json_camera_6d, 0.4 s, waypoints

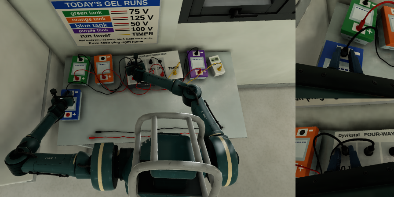R -98 -215 1204, -25 -43 87, 94 -33 11, 21. L -479 -31 1165, -5 -48 87, 100 -5 3, 21. Base. Camera 1193, 0 -30 -95
{"right": {"position": [-0.098, -0.215, 1.204], "rotation": [-0.236, -0.843, -0.482, 0.938, -0.328, 0.114], "gripper": 0.021}, "left": {"position": [-0.479, -0.031, 1.165], "rotation": [-0.030, -0.874, -0.485, 0.998, -0.049, 0.026], "gripper": 0.021}, "base": [0.000, 0.000, 0.000]}

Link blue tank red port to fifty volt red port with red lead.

{"right": {"position": [-0.039, -0.157, 1.068], "rotation": [-0.541, -0.805, -0.242, 0.829, -0.560, 0.009], "gripper": 0.021}, "left": {"position": [-0.473, -0.002, 1.079], "rotation": [0.300, -0.929, -0.217, 0.951, 0.274, 0.143], "gripper": 0.021}, "base": [0.000, 0.000, 0.000]}
